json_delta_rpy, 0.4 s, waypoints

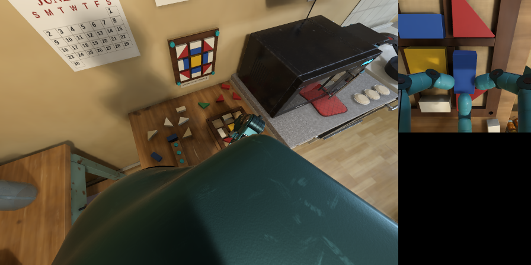R 159 -442 50, 1 1 -100, -61 79 1, 24, tips 0 -25 137, 21 12 137, -11 6 132. Base. Head -46 62. Camera 74 -46 742, 32 -33 -89, -72 -69 0

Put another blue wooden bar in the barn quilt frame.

{"arm": {"position": {"x": -1.2, "y": 0.5, "z": -15.4}, "rotation": {"roll": 2.6, "pitch": -0.7, "yaw": 0.7}, "grip": 0.07, "thumb": {"thumb_x": 0.0, "thumb_y": 7.0, "thumb_z": -4.0}, "index": {"index_x": -9.0, "index_y": -6.0, "index_z": -5.1}, "middle": {"middle_x": -0.9, "middle_y": 0.9, "middle_z": 1.0}}, "base": {"forward": 0.0, "left": 0.0, "turn_left": 0.1}}
